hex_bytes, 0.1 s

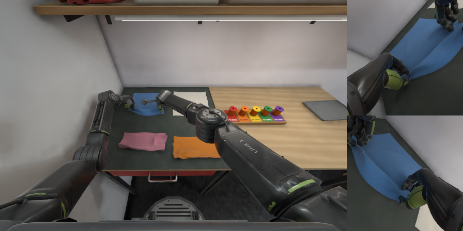R -87 579 563, -1 100 5, -24 -5 97, 22, tips 15 28 123, 20 59 124, 4 69 124, -12 63 121, -27 65 109. L -279 580 565, 2 100 6, -25 6 -97, 1, tips 17 -42 122, 21 -57 125, 4 -59 125, -13 -54 122, -27 -55 109. Base. Head 0 49. Camera 1414, 0 75 66, 100 0 0

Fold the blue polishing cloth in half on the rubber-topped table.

800800800800800800EAE80380F8018008008008008008008007E880E7FF7F4800800800800800800800FFF800800800800800800800800800800800800800800800800800800800800
